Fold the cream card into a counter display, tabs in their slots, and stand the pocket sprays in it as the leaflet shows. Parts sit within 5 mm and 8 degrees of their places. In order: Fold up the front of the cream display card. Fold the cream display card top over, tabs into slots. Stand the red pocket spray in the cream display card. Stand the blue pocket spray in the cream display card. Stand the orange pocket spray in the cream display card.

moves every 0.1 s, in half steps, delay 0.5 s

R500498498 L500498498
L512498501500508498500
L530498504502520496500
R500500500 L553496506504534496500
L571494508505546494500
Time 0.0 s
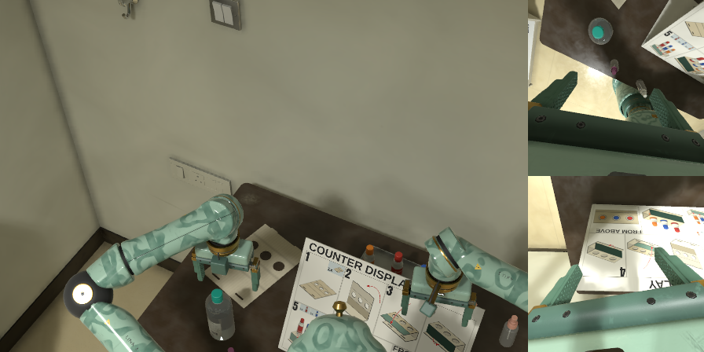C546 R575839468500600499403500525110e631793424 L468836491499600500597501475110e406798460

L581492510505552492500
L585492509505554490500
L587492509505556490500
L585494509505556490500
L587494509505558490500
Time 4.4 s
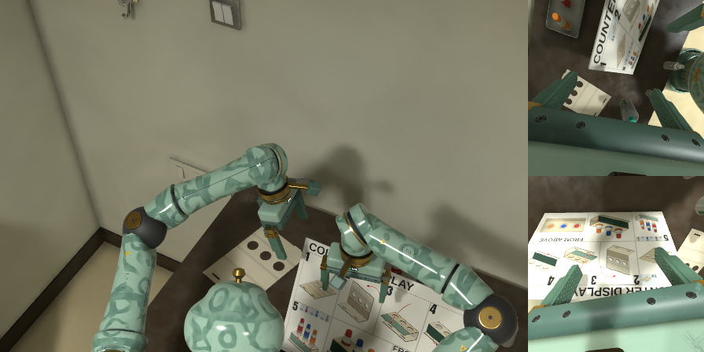C546 R526839488500600499404500529110e582793440 L493830521524597489459500409110e420806509

B509570492
B509569492
B509567492
B509565493
B508561493
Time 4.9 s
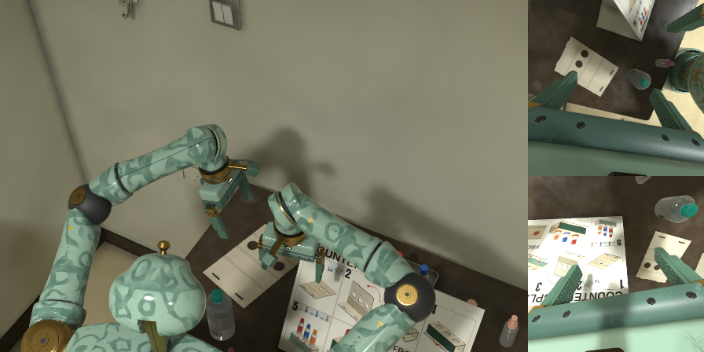C546 R496839502500600499405500532110e548793453 L465830535523597489457500410110e388806527

B508557493
B507554494
B506549495
B506544495
B505538496
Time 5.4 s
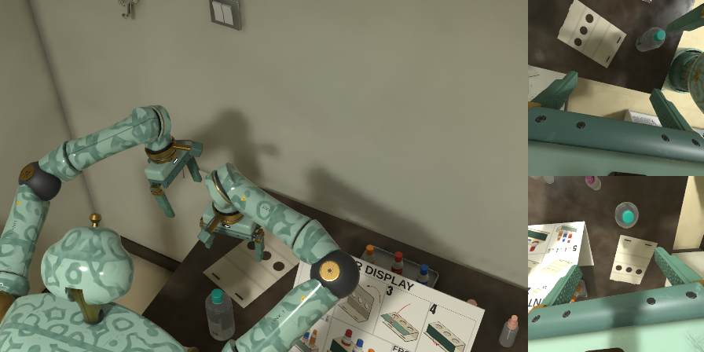C546 R463839517500600499406500535110e517793466 L433830552523597488454500411110e359806545

B504533496
B504527497
B503521498
B502514498
B501507499
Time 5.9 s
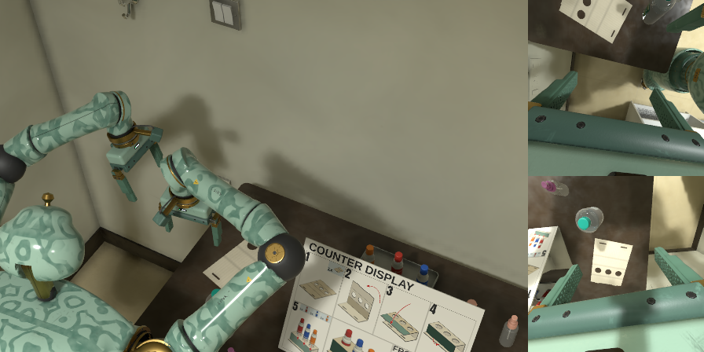C546 R445839527500600499407500536110e494793476 L415830562523597487452500412110e338806558

hold
hold
hold
hold
L500500498
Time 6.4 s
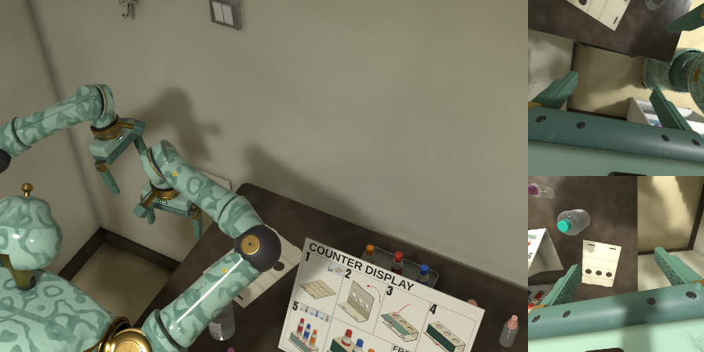C546 R436839532500600499407500537110e486793480 L407830567523597487452500413110e330806563

R500510500e503512503 L500510500e498504502
R500528502e506532511 L500528502e496516509
R501544504498500500500e512548516 L501544504498500500500e495530515
R502552502e514552515 L501552504e494538518
R500546500e513548514 L500544500e493534516
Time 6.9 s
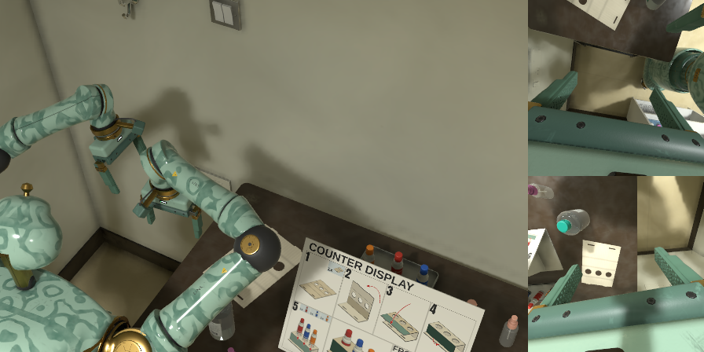C546 R437839532500600499407500537110e486793480 L408831567523597487452500413110e330806563

R499534496e511542512 L499536496e495530515
R499534496e511542512 L498536498e495532515
R500534498e509540512 L498534498e495528513
R498528498e508536510 L499524496e496522511
R497514495502500500500e506530509 L499514494502500500500e498516509
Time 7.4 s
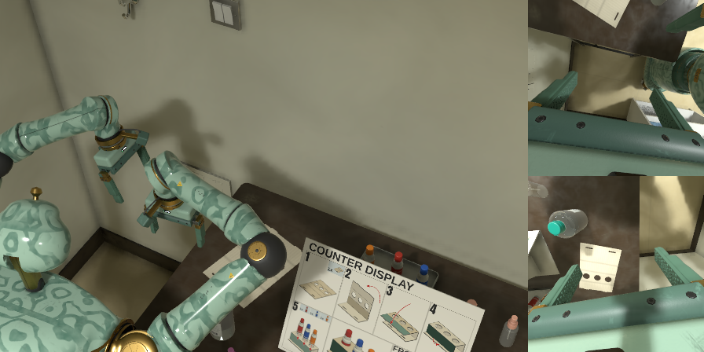C546 R437852532500600499407500537110e489805484 L408843568522597487451499413110e329814567

L497500497
R499498496
hold
hold
hold
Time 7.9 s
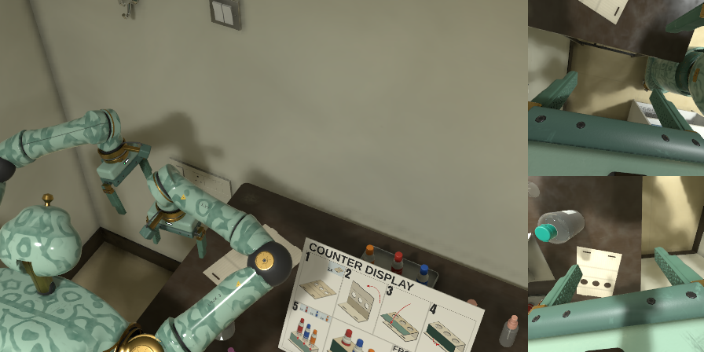C546 R437859532500600499407500537110e491815487 L408850567523597487452500412110e328821571

R502502502500512500500
R507504503500528500500
R511510506500546500500 L500500498
R516516509500562500500
R519518512500576500500
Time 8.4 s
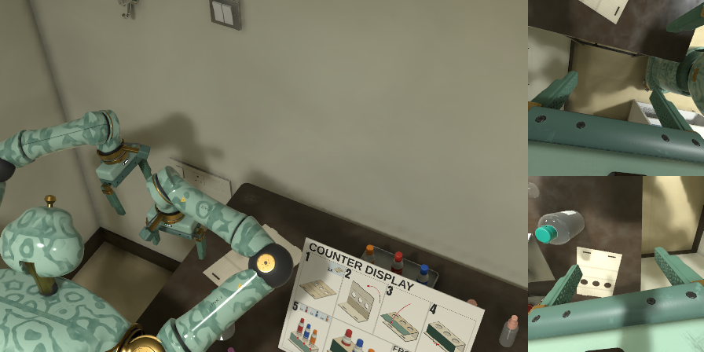C546 R437859532500600499408500538110e492815487 L408850567523597487452500412110e327821571

R521518512500584500500
R521520512502588500500
R521522514502588500500
R523522513500588502500
R523520511500588502500
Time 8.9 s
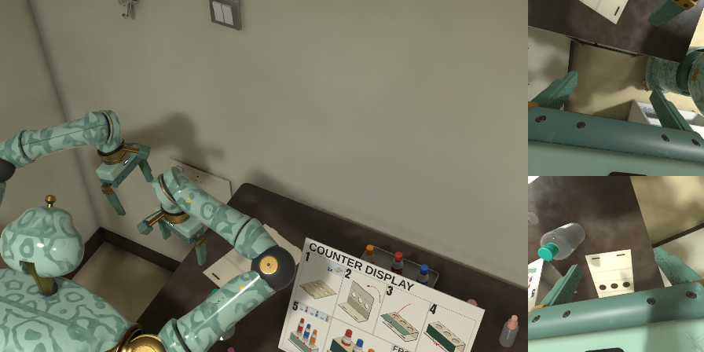C546 R440862534500600499436500577110e493818487 L408850567523597487452500413110e328821571

R521518512502588500500
R521520512502588498500
R521520514500588500500
R523520513500588500500
R523520511500588500500
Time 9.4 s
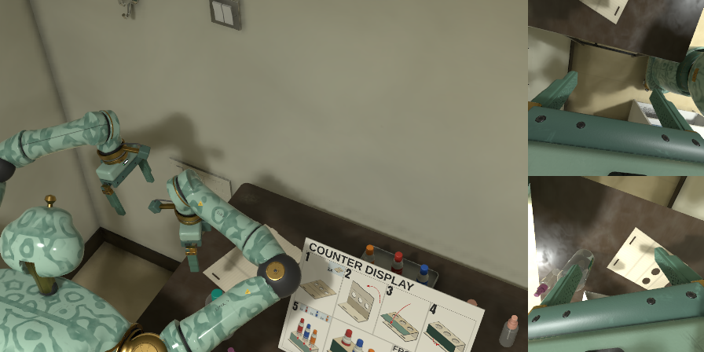C546 R447868537499600500516500599110e496825486 L408850567523597487452500413110e328821571

R521520512502588500500
R521520514502588498500
R523522513500588500500
R523520511500588500500
R523520511500588500500
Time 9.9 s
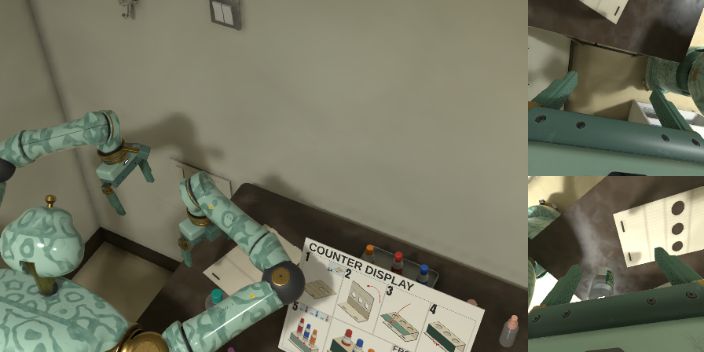C546 R453874541500600500585500553110e498831486 L408850567523597487452500413110e328821571

R521520512500588500500
R521520512500588500500
R521520512500588498500
R521520512500588498500
R521520514500588500500
